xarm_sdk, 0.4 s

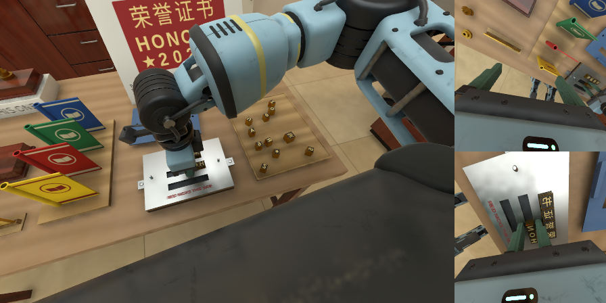R 419 -2 38, 1 0 -100, 100 -7 1, 23. L 450 350 233, 0 0 -100, 20 -98 0, 110. Base. Head -20 58. Camera 201 -24 424, 49 -18 -85, -35 -94 0
right.set_servo_cartesian([418.6, -1.5, 37.8, 179.6, -0.2, 85.8])
right.set_gripper_position(180)
left.set_servo_cartesian([450.0, 350.1, 233.0, -179.8, -0.1, 11.6])
left.set_gripper_position(850)
base.move(0.0, 0.0, 0.0)
head.move(-20.3, 58.2)

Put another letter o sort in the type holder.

right.set_servo_cartesian([425.8, -20.8, 60.1, 179.6, -0.2, 80.0])
left.set_servo_cartesian([449.9, 349.9, 233.1, -179.8, -0.1, 11.6])
head.move(-20.2, 58.1)
